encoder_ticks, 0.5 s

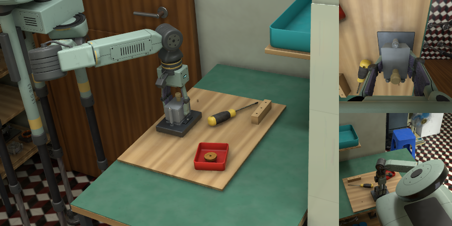R joints 64 108 -84 122 -72 85 148, 628 -3 80, 0 0 -100, -100 0 0, 51. Torso joints 610. Base. Camera 1503 -1283 1008, -49 70 -52, 85 52 -11
2772,3280,1089,3430,1233,3018,3732,51,610,0,0,2048

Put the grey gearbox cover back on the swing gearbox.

2770,3274,1077,3435,1222,3009,3735,42,610,0,0,2048
